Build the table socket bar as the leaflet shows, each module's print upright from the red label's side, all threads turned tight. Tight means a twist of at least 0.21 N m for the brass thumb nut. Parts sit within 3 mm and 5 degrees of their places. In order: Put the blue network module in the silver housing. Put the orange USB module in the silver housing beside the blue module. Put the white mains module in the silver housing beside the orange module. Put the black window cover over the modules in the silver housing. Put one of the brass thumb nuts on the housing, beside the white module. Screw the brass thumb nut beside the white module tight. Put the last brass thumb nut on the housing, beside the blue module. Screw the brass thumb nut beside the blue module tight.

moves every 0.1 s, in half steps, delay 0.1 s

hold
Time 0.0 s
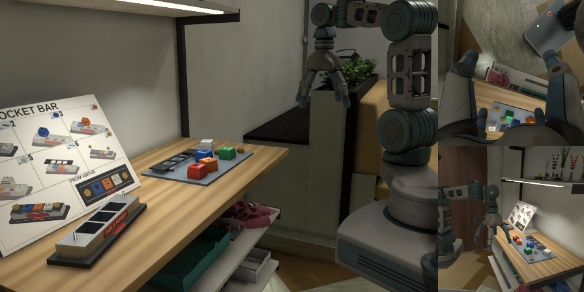C515 R580543547500600500421500438160t500407658i593500658m500593658r407500658e614487485

Ri503500499r497500499
Ri511500495r489500495
Ri518500490r482500490
Ri521500487r479500487
hold
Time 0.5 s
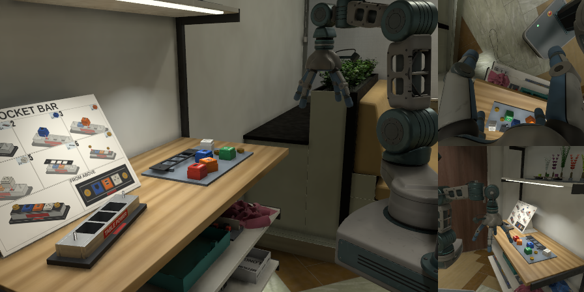C515 R580543547500600500421500438160t500407658i605500652m500593658r395500652e614487485

Ri513500491r487500491
Ri508500494r492500494
Ri507500494r493500494
Rt500501500i505500496m500499500r495500496
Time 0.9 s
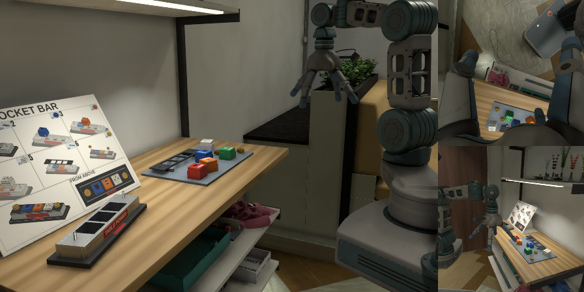C515 R580543547500600500421500438160t500407658i620500642m500593658r380500642e614487485

Rt500512500m500488500
R500502500e514502508
R500504500t500511500m500489500e517502511
Rt500510499m500490499e511502506
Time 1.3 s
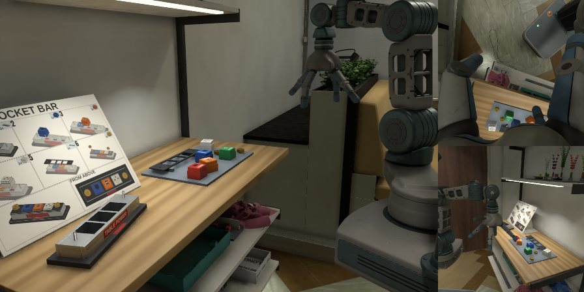C515 R580543547500600500421500438146t500418658i624500638m500583658r376500638e615487486

Rt500511500m500489500
Rt500511500m500489500
Rt500512500m500489500
Rt500511500m500489500
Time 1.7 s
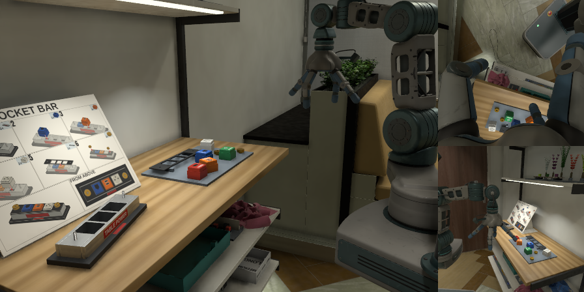C515 R580543547500600500421500438122t500430658i624500638m500571658r376500638e617487487

Rt500511500m500489500
Rt500512500m500489500
Rt500512500m500489500 B502500502
Rt500512500m500489500 B511500513
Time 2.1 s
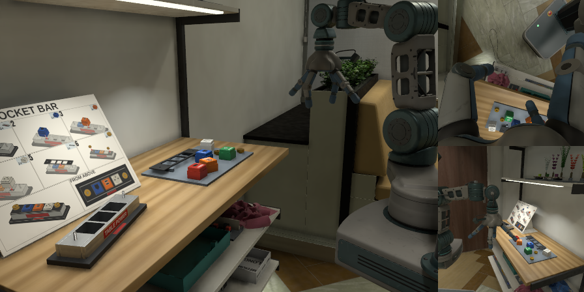C515 R580543547500600500421500438096t500444658i624500638m500559658r376500638e617487487

Rt500512500m500488500 B526501530
R493502502t500512500m500488500 B540502547
Rt500513500m500487500 B550503557
Rt500506500m500487500 B554503560
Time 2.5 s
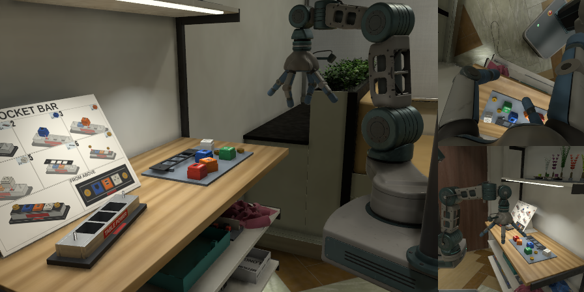C515 R559544552500600500428500430068t500459658i624500638m500546658r376500638e605487494

Rt500505500m500494500 B552503557
Rm500494500 B545502549
Rt500505499i499500501m500495498r501500501 B533501536
Rt500501500i499500500m500497500r501500500 B517501518
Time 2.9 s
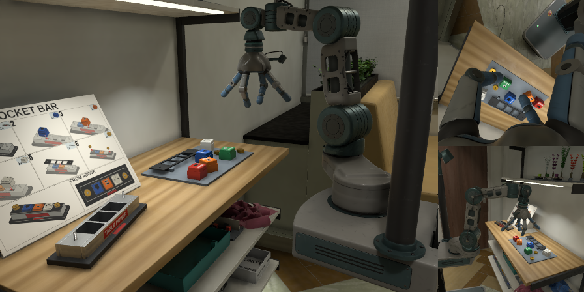C515 R523544556500600500441500419052t500465658i624500638m500536658r376500638e577487507

R506498499i499500500r501500500
Ri500500499r500500499
Rt500499500
Ri500500501r500500501
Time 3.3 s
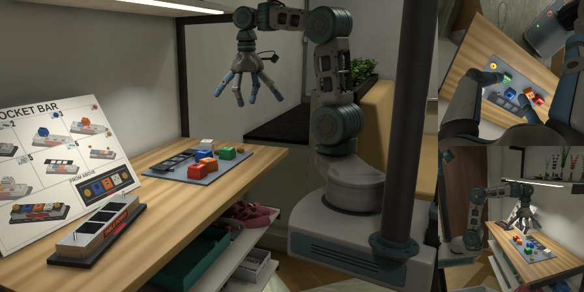C515 R520543557500600500442500418049t500466658i623500638m500534658r377500638e572487509

Ri499500502r501500502
Ri500500501r500500501
Ri501500499r499500500
Ri501500499
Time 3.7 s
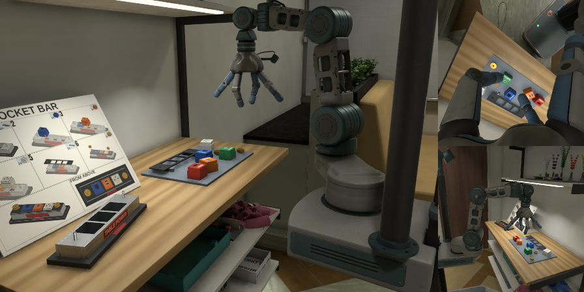C515 R520543557500600500442500418049t500466658i623500639m500534658r377500639e572487509

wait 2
B500500500
R493504499
R477514502499500502500e482500503
R458526504497498503500e463502504
R438538504496496502500e447502506
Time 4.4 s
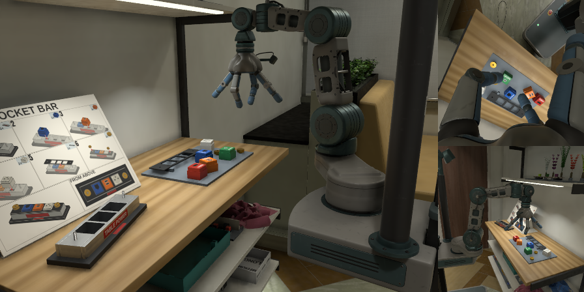C515 R518545557499600500442499418049t500466658i624500638m500534658r376500638e571487509

R426548502496496502500e435504504
R419556499e426504499
R414562495500498503500e419506492
R419564489502496501500e419506486
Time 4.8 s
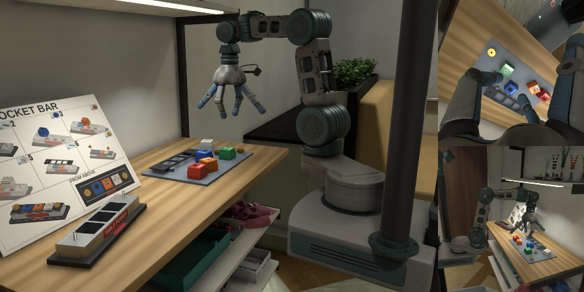C515 R504555557498600496445496417049t500466658i624500638m500534658r376500638e557488511

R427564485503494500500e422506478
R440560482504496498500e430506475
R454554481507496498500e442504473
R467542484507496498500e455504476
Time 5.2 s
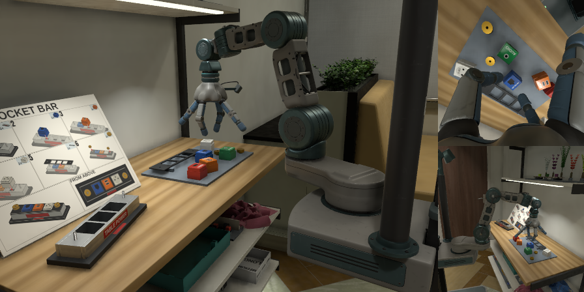C515 R488568554498600497447496415049t500466658i624500638m500534658r376500638e541490508

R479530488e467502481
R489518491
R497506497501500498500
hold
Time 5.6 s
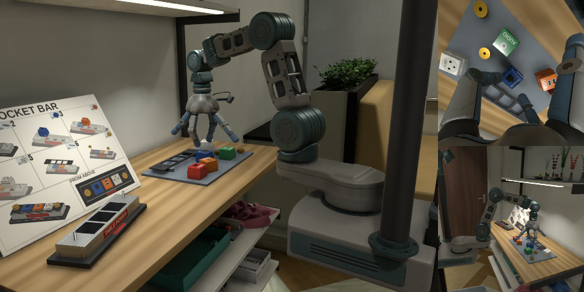C515 R483575551499600499449499414049t500466658i624500638m500534658r376500638e533490504

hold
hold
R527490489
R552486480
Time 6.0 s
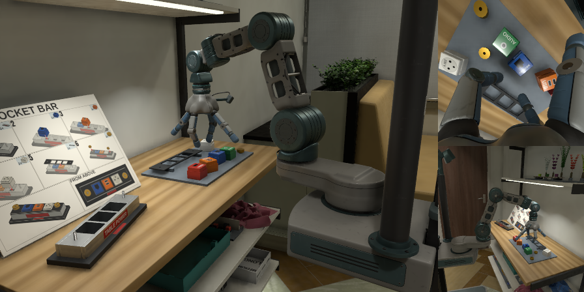C515 R483575552500600500449500414049t500466658i624500638m500534658r376500638e533490504

R562496478502502501500
R552512480
R530514488
hold
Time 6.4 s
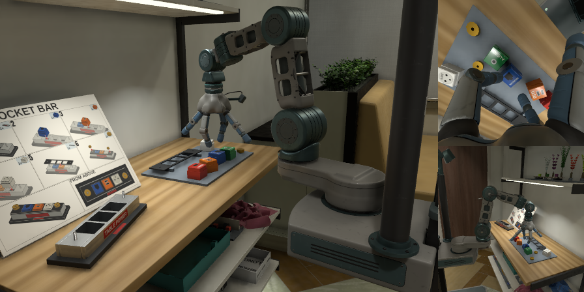C515 R494575547499600501448500414049t500466658i624500638m500534658r376500638e542487498

hold
hold
R498498499500536500500
R496500499500570500500
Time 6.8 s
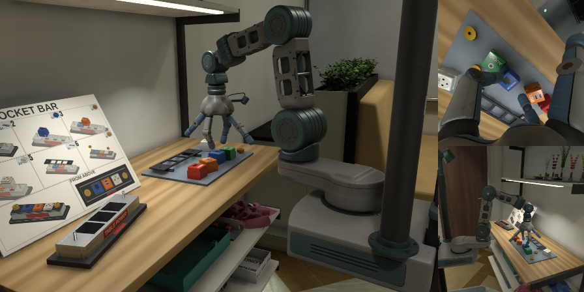C515 R495576547500600500448500415049t500466658i624500638m500534658r376500638e543487497

R494500498500584500500
R496500499498584499500
R496500499498586499500
R494500501500586500500
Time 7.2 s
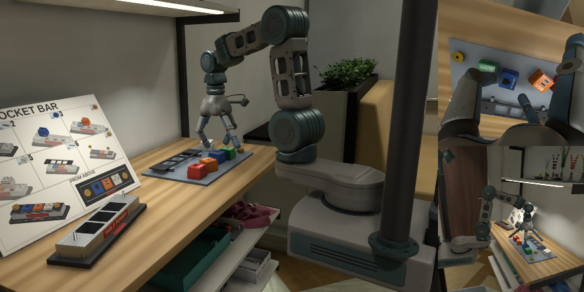C515 R495576547500600500411500455049t500466658i624500638m500534658r376500638e540487496

R496500499500584500500
R497500500500584500500
R496500499500586500500
R496500499500580500500
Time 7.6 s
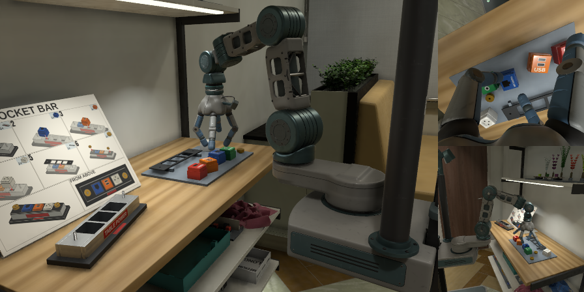C515 R494576547500600500401500516049t500466658i624500638m500534658r376500638e537488494

R496500499500550500500
hold
hold
hold
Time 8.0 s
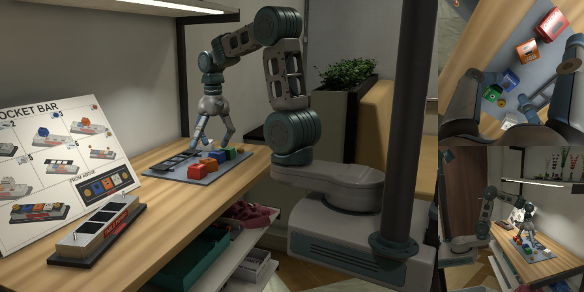C515 R493576546500600500415500552049t500466658i624500638m500534658r376500638e536488493

R503522500
R503542500
R502546501
R502536501
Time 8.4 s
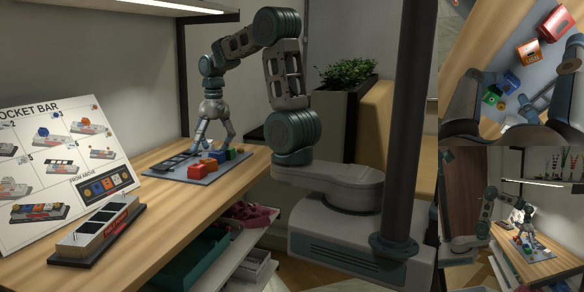C515 R493580546500600500414500552049t500466658i624500638m500534658r376500638e535488494

R502520501
hold
hold
hold
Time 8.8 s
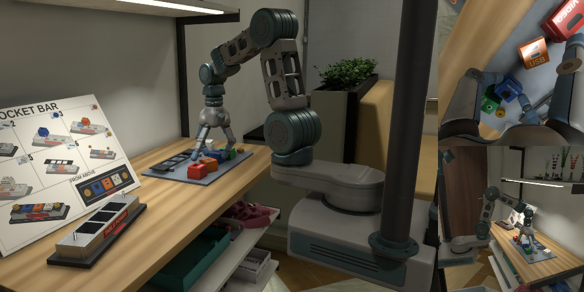C515 R493585547500600500414500552049t500466658i624500638m500534658r376500638e534489496

Rt500505500m500494500
hold
Rt500505500m500494500
Rt500505500m500495500
Rt500506498i498500501m500490496r501500501
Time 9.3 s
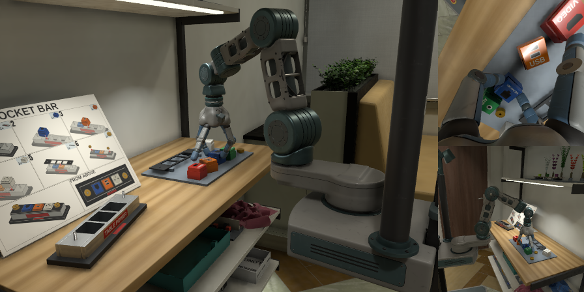C515 R493585547500600500414500552040t500471658i624500638m500529658r376500638e534489496

Rt500513494i495500505m500479490r504500503
R500490500t500517492i493500506m500473486r507500506
R500468500t500514493i493500505m500477488
R500448500t500515494i493500505m500476489r507500505
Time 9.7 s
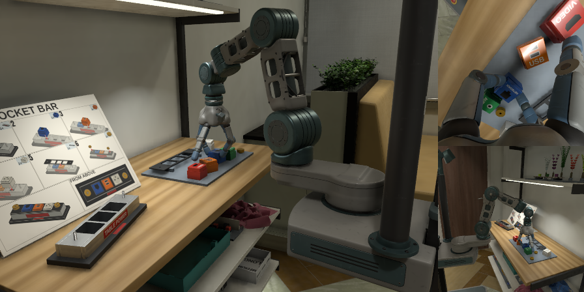C515 R493584547500600500414500552035t500473657i619500642m500527657r380500642e534488496

R500438500i493500505m500476488r507500505
R500450500t500516493i493500505m500474487r507500505
R498474499i493500505r507500505
Ri493500505r507500505
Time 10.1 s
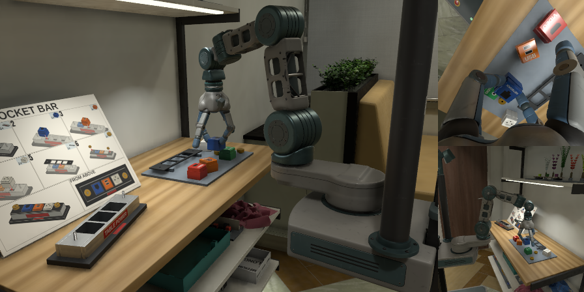C515 R493573547500600500414500552035t500473657i611500648m500527657r388500648e537487493

Rt500515493i493500504m500475487r507500504
Ri493500504r507500504
R493492487500496500500
R481476459500490500500i494500503m500474487r506500503
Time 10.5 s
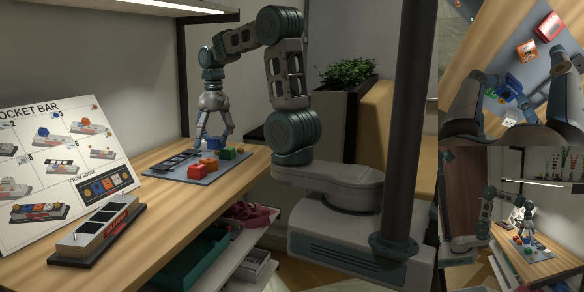C515 R493572546500600500414500552035t500473656i603500653m500527657r396500653e537487492

R465470425500480500500
R454480398500468500500
R447492385500458500500t500516493i498500501r503500501
R445496381500452500500
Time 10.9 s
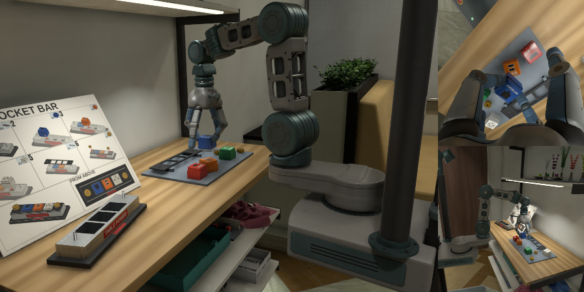C515 R485568529500600500406500535035t500473656i599500655m500527657r401500655e538487484

R445496381500448500500e492500452
R445498381498444499500
R443500379498442499500
R445500381498442499500
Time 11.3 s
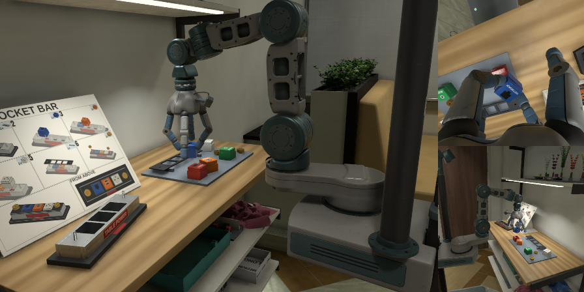C515 R473567504500600501400500497035t500473656i598500656m500527657r403500656e537486474

R445500381499440502500
R443500379499438502500
R443500382499438502500
R443500382500440500500
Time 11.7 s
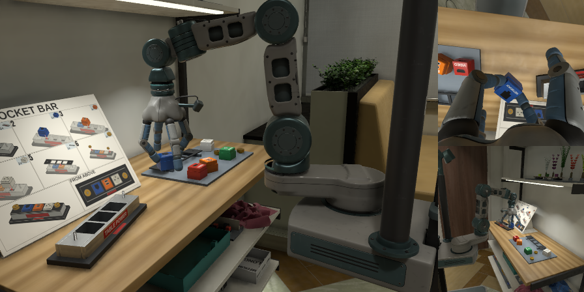C515 R461567478500600501411501454035t500473656i598500656m500527657r403500656e532487468

R445500381500442500500
R443500379497442500500
R443502382497444500500
R443504382499446502500
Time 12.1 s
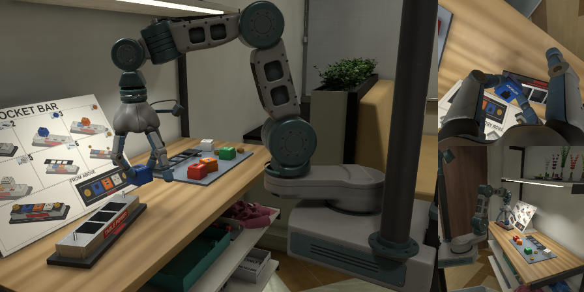C515 R449567453501600500439501420035t500473656i598500656m500527657r403500656e521489461

R446506382499452502500
R447510385499456502500
R451514399499464502500
R460518416499474502500
